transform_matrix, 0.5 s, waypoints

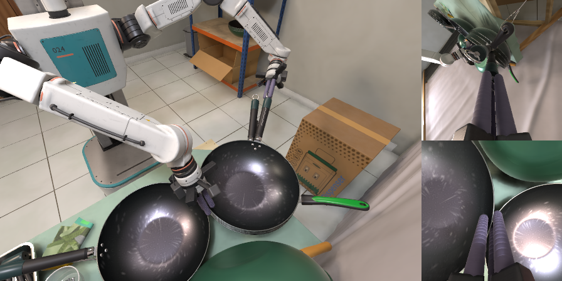R 810 88 117, 41 12 -90, 79 -55 29, 13. L 610 560 201, 51 -78 -35, 34 56 -76, 9. Camera 1013 -45 668, -55 40 -73, 61 80 -1
right matrix: 0.460 0.788 0.409 0.810 0.830 -0.545 0.116 0.088 0.315 0.287 -0.905 0.117; gripper: 0.013
left matrix: -0.791 0.338 0.510 0.610 -0.266 0.560 -0.784 0.560 -0.551 -0.756 -0.353 0.201; gripper: 0.009

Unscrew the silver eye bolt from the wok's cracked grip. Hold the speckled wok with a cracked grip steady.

right matrix: 0.448 0.795 0.410 0.809 0.842 -0.529 0.105 0.088 0.300 0.299 -0.906 0.116; gripper: 0.000
left matrix: -0.785 -0.340 0.518 0.609 -0.595 0.181 -0.783 0.558 0.173 -0.923 -0.344 0.203; gripper: 0.001
